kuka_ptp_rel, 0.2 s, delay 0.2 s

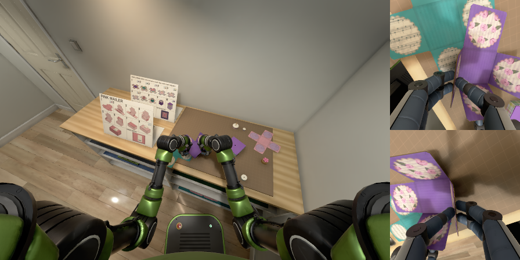R joints -16 0 117 21 -72 154, 508 -50 91, 13 11 -99, -72 -68 -17, 0, tips 0 -8 146, 12 8 147, -12 8 146. L joints -15 0 117 24 -72 152, 509 50 88, 12 -12 -98, 70 -70 17, 0, tips 0 9 146, 12 -8 147, -12 -8 147. Torso joints 628. Base. Head 0 52. Camera 108 0 807, 62 0 -79, 0 -100 0

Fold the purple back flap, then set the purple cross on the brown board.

R: PTP_REL {A1 0.23, A2 0.28, A3 1.69, A4 -0.04, A5 -1.91, A6 0.56}
R: GRIP(28.5)
R: SET_thumb({thumb_x 0.0, thumb_y -14.0, thumb_z 0.6})
R: SET_index({index_x 0.0, index_y 12.7, index_z 0.5})
R: SET_middle({middle_x 0.0, middle_y 13.8, middle_z 0.5})
L: SET_thumb({thumb_x 0.0, thumb_y -2.9, thumb_z -1.9})
L: SET_index({index_x 0.0, index_y 2.5, index_z -1.0})
L: SET_middle({middle_x 0.0, middle_y 2.2, middle_z -0.9})
